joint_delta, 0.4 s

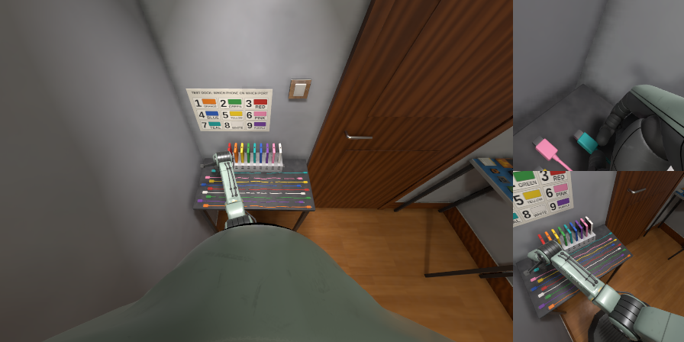R joints -17 24 72 7 -62 8, 690 248 803, -11 17 -98, 97 22 -7, 1, tips 22 41 129, 24 69 131, 8 53 79, -13 49 71. Torso joints 674. Base. Camera 102 2 1644, 58 1 -82, 2 -100 0

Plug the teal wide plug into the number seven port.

R503472574500454502499t501507497i501494497m500501498r500502498 B500500500
